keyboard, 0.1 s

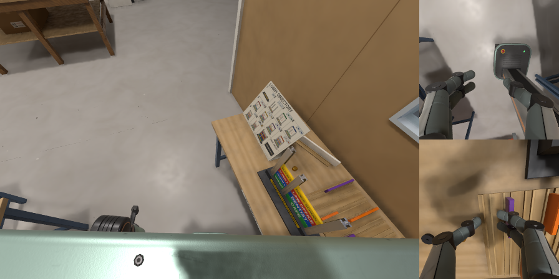R 629 860 -12, 0 100 0, -30 0 95, 27, tips 0 -23 145, 12 21 147, -12 21 147. L -251 701 40, -3 100 0, 100 3 -6, 49, tips 0 34 146, 12 -32 146, -12 -32 146. Base. Camera 943, 0 83 56, 100 0 0

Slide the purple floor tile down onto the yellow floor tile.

R> w2 L> w2 B 14 -2 0.7
